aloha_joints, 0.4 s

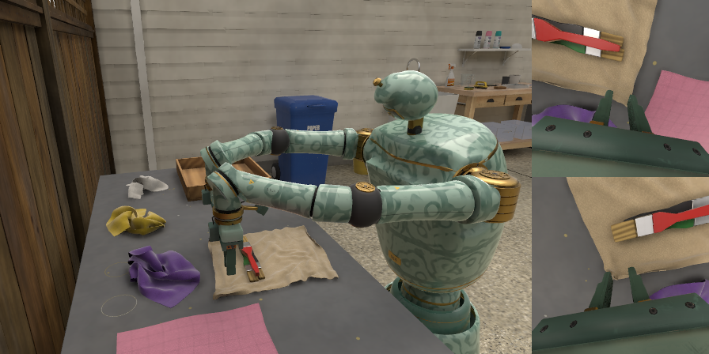R joints 112 21 -91 62 130 -113 82, 666 -157 65, 0 0 -100, 7 100 0, 28. L joints 108 -1 -80 35 122 -118 71, 690 59 67, 1 0 -100, 8 100 0, 26. Torso joints 164. Base. Camera 860 816 563, -31 -89 -33, -94 33 0
[1.889, -0.026, -1.395, 0.608, 2.126, -2.061, 1.240, 0.24, 1.948, 0.360, -1.586, 1.075, 2.269, -1.965, 1.429, 0.25, 0.164, 0.000, 0.000, 0.000]

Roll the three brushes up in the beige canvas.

[1.889, -0.026, -1.395, 0.608, 2.126, -2.061, 1.240, 0.24, 1.948, 0.360, -1.586, 1.074, 2.270, -1.965, 1.428, 0.25, 0.164, 0.018, 0.000, 0.000]
